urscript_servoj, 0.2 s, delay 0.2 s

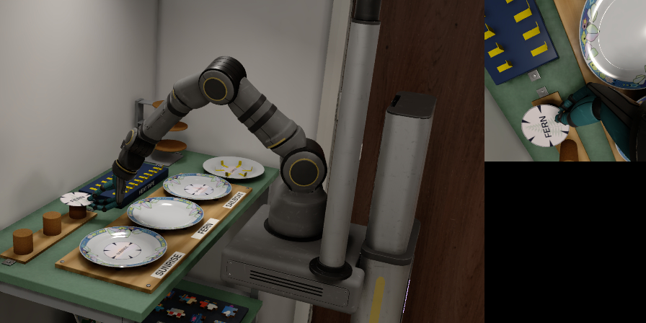R joints -18 41 -24 100 62 26 111, 603 16 44, 86 29 -43, -40 -14 -90, 0, tips 12 33 105, 18 45 106, 3 45 106. Torso joints 539. Base. Camera -238 1326 731, 30 -89 -34, -94 -34 8
servoj([-0.3107, 0.7236, -0.4178, 1.7426, 1.0837, 0.4513, 1.9311])
rq_move(255)
set_thumb([0.012, 0.033, 0.105])
set_index([0.018, 0.045, 0.106])
set_middle([0.003, 0.045, 0.106])
set_torso([0.539])
set_base([0.000, 0.000, 0.0000])

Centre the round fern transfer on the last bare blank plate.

servoj([-0.3507, 0.6698, -0.4716, 1.7570, 1.0231, 0.4928, 1.9936])
set_thumb([0.013, 0.040, 0.103])
set_index([0.018, 0.044, 0.105])
set_middle([0.004, 0.044, 0.104])
